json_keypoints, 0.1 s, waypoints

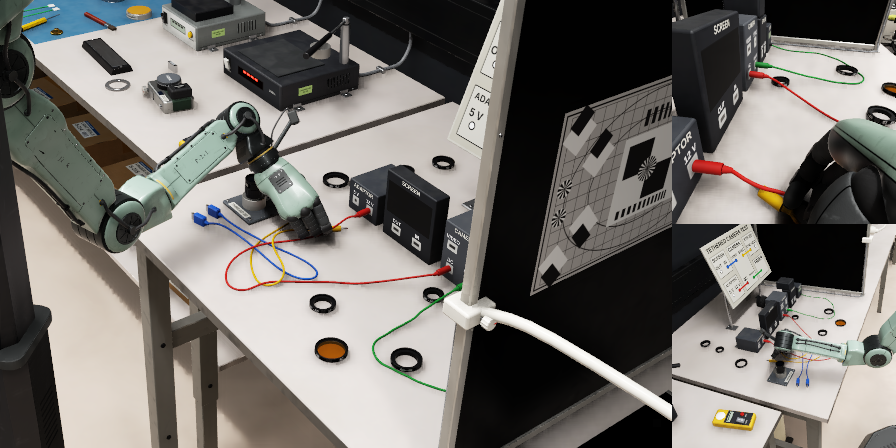R 541 -416 7, 31 -39 -87, -82 -56 -4, 11, tips 22 34 129, 23 77 130, 8 53 89, -13 49 79. Base. Camera -1091 -648 1098, 83 10 -55, 15 -99 5
{"arm": {"points": [503.4, -368.6, 110.5, 553.3, -406.8, 7.1, 527.8, -424.3, 5.9], "thumb": [22.1, 34.5, 128.6], "index": [23.5, 76.7, 130.0], "middle": [8.2, 52.5, 89.2], "ring": [-13.4, 48.6, 79.4]}, "base": [0.0, 0.0, 0.000]}

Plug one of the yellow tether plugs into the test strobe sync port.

{"arm": {"points": [499.7, -371.3, 101.5, 542.1, -415.1, -2.3, 525.6, -426.4, -2.4], "thumb": [23.2, 43.2, 125.4], "index": [24.8, 67.0, 127.0], "middle": [8.2, 52.5, 85.2], "ring": [-13.4, 48.6, 75.4]}}
